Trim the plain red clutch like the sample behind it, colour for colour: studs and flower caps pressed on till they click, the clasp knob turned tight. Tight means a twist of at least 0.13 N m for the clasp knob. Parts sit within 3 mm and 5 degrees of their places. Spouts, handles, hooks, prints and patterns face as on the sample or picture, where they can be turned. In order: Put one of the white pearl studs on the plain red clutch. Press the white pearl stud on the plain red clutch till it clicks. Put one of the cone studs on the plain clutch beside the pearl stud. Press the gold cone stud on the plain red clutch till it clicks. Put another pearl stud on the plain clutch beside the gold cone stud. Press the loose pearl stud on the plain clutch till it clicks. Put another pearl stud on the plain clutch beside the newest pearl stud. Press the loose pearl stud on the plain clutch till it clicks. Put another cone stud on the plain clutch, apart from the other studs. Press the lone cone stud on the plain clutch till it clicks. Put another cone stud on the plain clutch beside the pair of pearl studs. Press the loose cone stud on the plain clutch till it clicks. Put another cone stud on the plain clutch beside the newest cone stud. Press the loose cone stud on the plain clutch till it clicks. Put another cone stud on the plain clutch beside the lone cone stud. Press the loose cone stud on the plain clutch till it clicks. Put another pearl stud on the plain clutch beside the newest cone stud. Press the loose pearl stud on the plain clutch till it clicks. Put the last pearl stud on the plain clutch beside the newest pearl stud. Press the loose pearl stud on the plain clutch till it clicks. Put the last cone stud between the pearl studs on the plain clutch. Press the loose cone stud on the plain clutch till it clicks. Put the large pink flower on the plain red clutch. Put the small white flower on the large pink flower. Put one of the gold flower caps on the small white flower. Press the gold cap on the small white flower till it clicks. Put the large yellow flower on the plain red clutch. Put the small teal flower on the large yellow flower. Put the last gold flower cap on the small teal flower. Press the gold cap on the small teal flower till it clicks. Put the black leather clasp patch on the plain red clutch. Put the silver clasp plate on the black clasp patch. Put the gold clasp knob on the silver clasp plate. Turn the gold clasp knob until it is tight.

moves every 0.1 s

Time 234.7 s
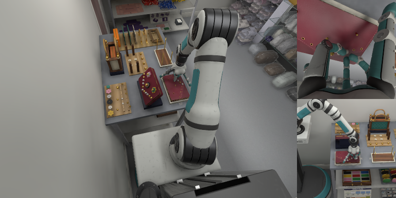C560 R552690406500600500536500593011t500487632i609464633m508511633r492511633l388464630e547553336 E488560

Rt500505500i504499496m497495500r503496500
Rt500505500m496495499r503496499
Rt500505500m495495500r504495500
Rt500505500m495495501r505495501
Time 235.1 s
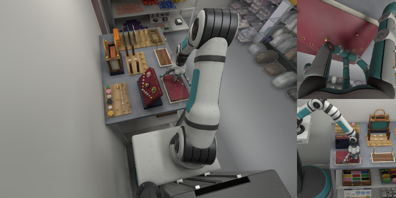C560 R552690406500600500536500593001t500492633i609464633m506506634r493507634l388464630e547553336 E488560

Rt500505496i503499497m495495495r505495495l501500501
Rt500509492i498501502m492491491r508493491l506502505
R500501499t500505496i492503507m494495495r505496495
R500504499t500503499i494502505m495497498r504498498l506502505
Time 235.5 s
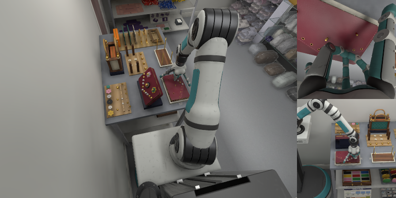C560 R552690406500600500536500593000t500494632i606466635m506504634r494504634l392465633e547553336 E488560

R501507499t500502499i497501502m496497498r503498498l506502505
R501509498i501499499l506502505
R500512497t500504497i503499497m495496496r505497496l504501503
R500515497i506498495m495496497r505497497l500500499
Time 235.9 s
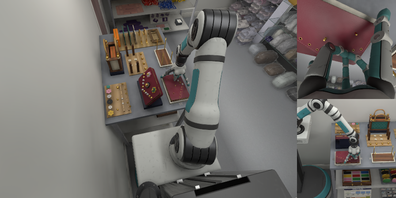C560 R553691407500600501536499593000t500494632i602467639m506505634r493505633l398467638e547554338 E488560

R500517497i507498495m494496497l497499497
R500519496l496499497
R500520496
R500520496l497499498
